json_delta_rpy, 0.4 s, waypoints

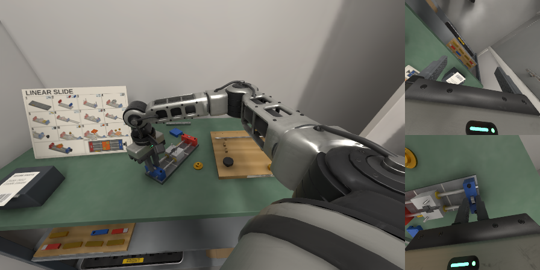R 470 -157 63, 0 0 -100, -29 96 0, 17. L 420 262 301, 0 0 -100, 0 100 0, 110. Base. Head -43 36. Camera 104 -59 444, 59 -55 -59, -68 -73 0

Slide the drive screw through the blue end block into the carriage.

{"right": {"position": {"x": -0.3, "y": -0.4, "z": 2.9}, "grip": 0.20}, "left": {"position": {"x": -0.1, "y": -0.2, "z": 0.1}}, "base": {"forward": -0.1, "left": -0.1, "turn_left": 0.0}}
